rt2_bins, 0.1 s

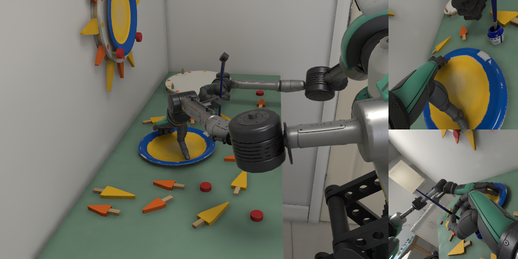R 478 -240 118, -56 83 2, 83 55 11, 0, tips 18 38 106, 19 54 108, 7 45 62, -10 43 56, -22 42 51. L 594 -136 2, 1 -1 -100, -54 84 -1, 96, tips 15 36 106, 21 -130 107, 4 -131 108, -13 -131 105, -31 -125 83. Base. Camera 331 878 603, 18 -87 -46, -98 -19 -3

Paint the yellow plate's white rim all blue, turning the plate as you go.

0 128 128 128 128 128 128 255 128 128 128 128 128 128 128 128 128 128 128 128 128 128 128 128 128 128 128 128 128 0 128 128 128 128 128 128 128 128 128 128 128 128 128 128 128 128 128 128
